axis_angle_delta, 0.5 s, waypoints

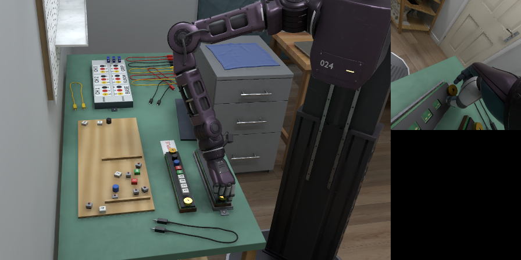R 326 -181 45, 1 1 -100, 46 89 1, 20, tips 12 16 105, 13 62 105, 6 36 58, -8 33 51, -18 32 47. Base. Camera 1223 226 896, -73 -42 -54, -54 84 7

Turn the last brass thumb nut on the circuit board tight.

position: -0.1 -0.2 0.0; rotation: -0.01 0.00 1.00 65.9; gripper: 2.0; thumb: 0.0 0.1 0.0; index: 0.0 0.0 0.0; middle: 0.0 0.0 0.3; ring: 0.0 0.1 0.4; little: 0.0 0.0 0.2
base: 0.0 0.0 0.0
